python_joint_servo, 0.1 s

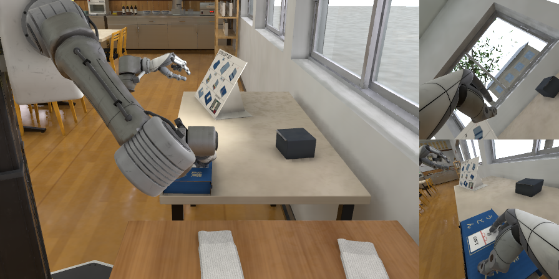R joints 17 65 -62 129 44 -25 59, 399 -135 64, -33 59 -73, 91 40 -9, 50, tips 11 6 134, 16 96 135, 7 47 80, -10 44 71. L joints -8 45 -17 124 -21 -11 46, 559 276 248, 80 -19 -57, -47 39 -79, 5, tips 16 -35 135, 17 -66 135, 7 -47 80, -11 -43 71. Torso joints 784. Base. Camera 25 -1089 573, 39 83 -39, 90 -43 0
right.servo_j([0.299, 1.126, -1.090, 2.250, 0.764, -0.444, 1.034])
right.gripper.move(0.050)
right.move_thumb(0.011, 0.006, 0.134)
right.move_index(0.016, 0.096, 0.135)
right.move_middle(0.007, 0.047, 0.080)
right.move_ring(-0.010, 0.044, 0.071)
left.servo_j([-0.140, 0.784, -0.300, 2.165, -0.358, -0.194, 0.810])
left.gripper.move(0.005)
left.move_thumb(0.016, -0.035, 0.135)
left.move_index(0.017, -0.066, 0.135)
left.move_middle(0.007, -0.047, 0.080)
left.move_ring(-0.011, -0.043, 0.071)
torso.move(0.784)
base.move(0.000, 0.000, 0.000)

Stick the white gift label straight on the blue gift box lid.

right.servo_j([0.306, 1.121, -1.095, 2.243, 0.771, -0.454, 1.037])
right.gripper.move(0.053)
right.move_index(0.013, 0.104, 0.134)
right.move_middle(0.007, 0.047, 0.081)
left.servo_j([-0.163, 0.880, -0.189, 2.159, -0.262, -0.206, 0.866])
left.move_middle(0.006, -0.047, 0.081)
